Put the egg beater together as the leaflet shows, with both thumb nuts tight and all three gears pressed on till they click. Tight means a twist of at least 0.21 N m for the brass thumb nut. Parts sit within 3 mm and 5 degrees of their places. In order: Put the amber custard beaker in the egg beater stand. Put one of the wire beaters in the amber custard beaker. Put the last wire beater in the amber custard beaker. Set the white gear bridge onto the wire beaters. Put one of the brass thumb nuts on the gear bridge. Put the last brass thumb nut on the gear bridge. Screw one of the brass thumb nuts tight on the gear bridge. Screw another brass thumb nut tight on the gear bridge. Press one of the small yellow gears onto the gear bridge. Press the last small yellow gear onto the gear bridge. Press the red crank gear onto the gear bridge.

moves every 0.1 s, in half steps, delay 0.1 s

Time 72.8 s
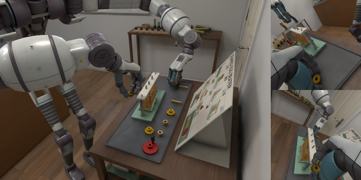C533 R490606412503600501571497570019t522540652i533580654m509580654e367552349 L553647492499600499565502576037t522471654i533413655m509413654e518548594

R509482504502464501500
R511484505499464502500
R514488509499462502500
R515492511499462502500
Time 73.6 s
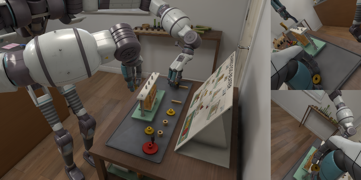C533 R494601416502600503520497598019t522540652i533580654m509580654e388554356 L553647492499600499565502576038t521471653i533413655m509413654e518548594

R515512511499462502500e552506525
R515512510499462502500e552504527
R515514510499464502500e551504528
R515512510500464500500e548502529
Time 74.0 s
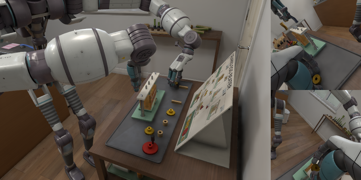C533 R497603418501600503495497600019t522540652i533580654m509580654e396555360 L553647492499600499565502576038t521471653i533413655m509413654e518548594

R513514510500462500500e548500529
R513514510500462500500
R514514509499462502500
R514514509499462502500
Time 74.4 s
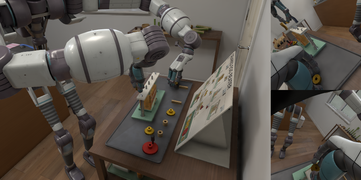C533 R499605421501600504468496595019t522540652i533580654m509580654e405556366 L553647492499600499565502576038t521471653i533413655m509413654e518548594

R512516508500464500500 Lt499502500
R510518507500464500500e537496529
R507518503498468499500
R505514503498472499500
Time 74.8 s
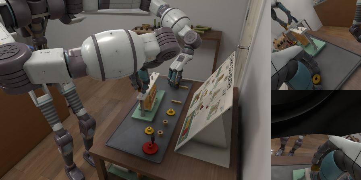C533 R501609422500600505444495583019t522540652i533580654m509580654e414556373 L553647492499600498565502576038t521471653i533413655m509413654e518548594

hold
R502502501499494502500 Lt499502501
hold
hold
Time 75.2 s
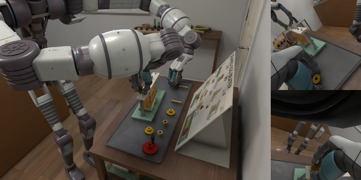C533 R502610423499600505434496575019t522540652i533580654m509580654e418556375 L553647492499600498565502576038t521471653i533413655m509413654e518548594

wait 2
R503502499
hold
R503502499
hold
Lt498502500
hold
L499506502t499497500i500504500m500503500
L499500502t500497500i500502500m500501500
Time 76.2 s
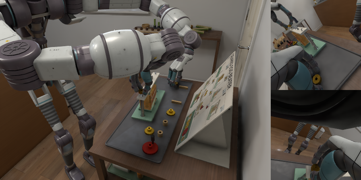C533 R502611423499600504433496575019t522540652i533580654m509580654e418556376 L553647492499600498565502576038t521471653i533413655m509413654e518548594

L500498500t501494499i500503499m500502499
Lt501489498i500505499m500505499
Lt501489498
Lt500503501i500499501m500499501
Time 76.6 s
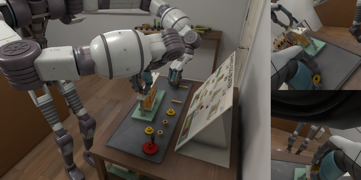C533 R502611423499600504433496575019t522540652i533580654m509580654e418556376 L553647492499600498565502576028t522465652i533417654m509416654e518548594

Lm500500501
Lm500503501
Lt500502500
Lm500505500
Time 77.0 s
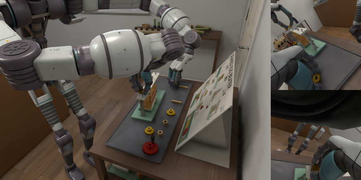C533 R502611423499600504433496575019t522540652i533580654m509580654e418556376 L553647492498600498565503576029t522467653i534416655m509418654e518548594

Lm500505500
Lm500505500
Lm500505500
Lm500506500
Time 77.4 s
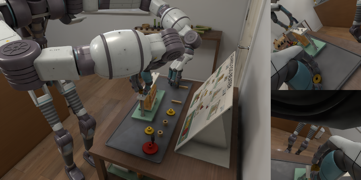C533 R502611422499600504433496575019t522540652i533580654m509580654e418556376 L553647492498600498565503576026t522467653i533416655m509425655e518548594

Lm500506500
Li500501499m500501499
Lt500496499i500503499m500501498
Lt500494499i500503499
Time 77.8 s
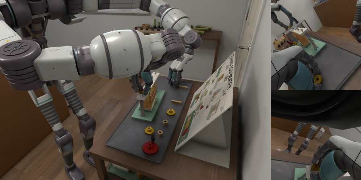C533 R502611423499600504433496575019t522540652i533580654m509580654e418556376 L553647492498600498565503576024t522468653i533417654m509429654e518548594

Lm500502499
Lt500497500
Li500501500
Lm499503499
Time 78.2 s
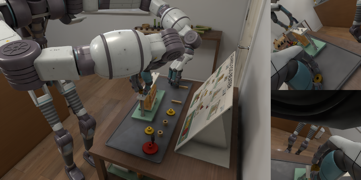C533 R502611423499600504433496575019t522540652i533580654m509580654e418556376 L553647492498600498565503576020t522464653i533419654m509429654e518548594

Lt500497499i500502500
L500486500t500496499
L499460502
L500444500500492500500m500503500
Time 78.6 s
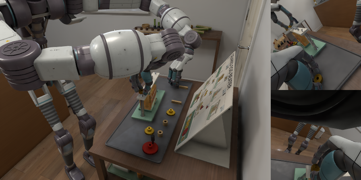C533 R502611423499600504433496575019t522540652i533580654m509580654e418556376 L553646492498600498565503576019t522464653i534420654m509430654e518548595

L498448499500476500500t500495499i500502500m500503499e485478533
L496458498502466501500t500494499m500504499e483474536
L494462499502462501500i499503500
L491464496500462500500t500493498i499503499m500504498
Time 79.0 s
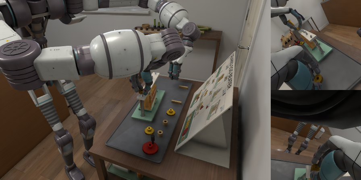C533 R502610423499600504433496575019t522540652i533580654m509580654e418556376 L552636492499600498554502584018t522464653i534421654m509431654e515543601

L490462493500462500500t500492498i499504499m500505498
Rt502509498 L486462491500462500500t500491498
L484464492500462500500t500490498i500505499m500506498
L480468491498462499500
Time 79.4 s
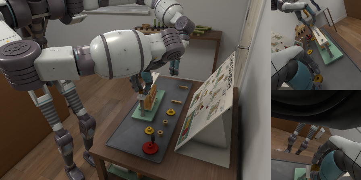C533 R502611423499600504433496575019t522540652i533580654m509580654e418556376 L550628491499600499528501596017t522464653i533421654m509431654e511541608

L479470488498462499500
L477470487501462498500
L476472484501462498500
L475474484500462500500
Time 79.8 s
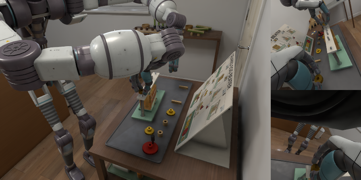C533 R502611423499600504433496575019t523540652i533580654m509580654e418556376 L546621488500600499500501600017t522464653i534422654m510431654e506539615

L475476484498462499500
L472478484500462500500
L470480484500462500500
L471480482498462499500
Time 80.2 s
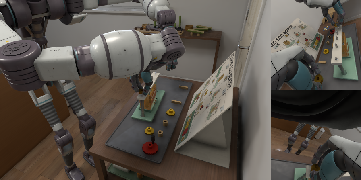C533 R502611423499600504433496575019t523540652i533580654m509580654e418556376 L541616485501600499473501596017t522464653i534422654m510431654e504538617

L471482482498462499500
L471482482500462500500
Rt500509497i500495499 L469484481501460498500
L469486481501460498500e521494475
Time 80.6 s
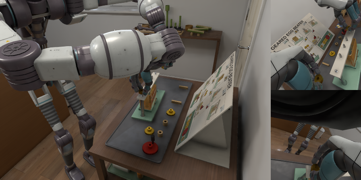C533 R502611423499600504433496575019t523540652i533580654m509580654e418556376 L534612481501600498447502585017t522464653i534422654m510431654e505538616

L468486478500462500500
L470486479500462500500
L466492479500462500500
L467496480501462498500
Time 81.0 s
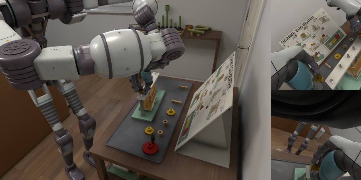C533 R502611423499600504433496575019t523541652i534580654m509580654e418556376 L527609476502600498423503564017t522464653i534422654m510431654e512538607

L469504481501462498500
L473514483500466500500
L483522490502470501500
L491520496502478501500
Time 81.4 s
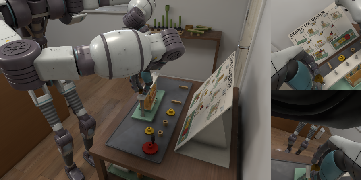C533 R502611422499600504433496575019t523541652i534580654m509580654e418556376 L522609472503600498410504544017t522464653i534422654m510431654e517540598

hold
Lt500491498i499503499m499505498
Lt500493498i499502499m499504498
hold
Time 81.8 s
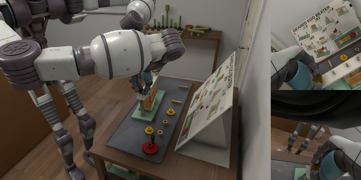C533 R502611422499600504433496574019t523541652i534580654m509580654e418556376 L521612472503600499406503535017t522464653i534422654m509431654e519541594

R500504500t500512497i499493499m500494499 L500504500t500490498i499504499m499506498
R500506500i499493498m499493498 L502508501
R499508502t500513496i499492498 L503510504i500505499m500506497
R499508502t500514496m500493497 L501508503t500489498e500496500
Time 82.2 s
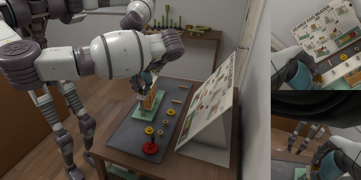C533 R502611423499600504433496575018t523541652i534580655m509580654e418556376 L521613472503600499406503535017t522464653i533421654m509432655e519541594

R500510500 L499508502
R500510500 L500508500
R500510500 L500510500
Lt500487497i499505499
